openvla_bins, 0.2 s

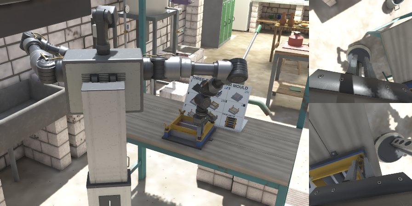R 263 176 1895, -1 90 43, -57 35 -74, 21. L -472 -5 1981, -1 90 43, 91 -17 37, 20. Base. Camera 1933, 1 -90 -43

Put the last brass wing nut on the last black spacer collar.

128 128 128 127 204 165 0 128 128 128 128 128 128 46 128 128 128
